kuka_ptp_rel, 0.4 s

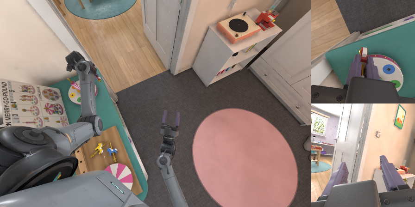R joints -1 4 -57 70 36 40 -8, 431 79 180, 82 45 35, 32 -87 37, 66. L joints 11 13 44 88 35 -97 -140, 362 635 153, 14 8 -99, -85 -50 -16, 12. Torso joints 593. Base. Head 35 69. Camera 206 32 880, 30 21 -93, 58 -82 0

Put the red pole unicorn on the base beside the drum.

L: PTP_REL {A1 6.41, A2 12.20, A3 6.91, A4 -22.52, A5 -6.17, A6 2.91, A7 0.49}
L: GRIP(0.0)
